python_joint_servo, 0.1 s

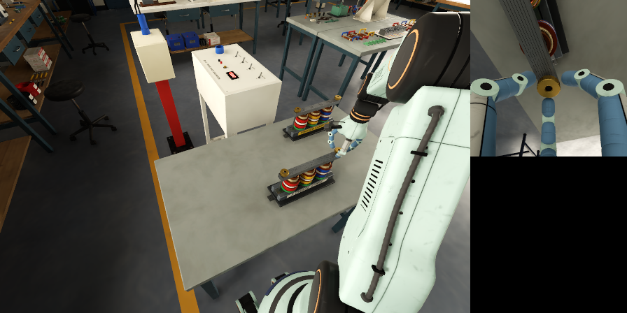R joints 49 27 96 7 52 -4, 330 -386 169, 0 1 -100, 64 -76 0, 37, tips 0 -27 146, 23 13 146, -23 13 146. Torso joints 282. Base. Camera 42 178 709, 59 -27 -76, -42 -91 0
arm.servo_j([0.856, 0.472, 1.684, 0.129, 0.909, -0.062])
arm.gripper.move(0.037)
arm.move_thumb(0.000, -0.027, 0.146)
arm.move_index(0.023, 0.013, 0.146)
arm.move_middle(-0.023, 0.013, 0.146)
torso.move(0.282)
base.move(0.000, 0.000, 0.000)

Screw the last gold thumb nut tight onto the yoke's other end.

arm.servo_j([0.855, 0.471, 1.684, 0.125, 0.910, -0.539])
arm.gripper.move(0.038)
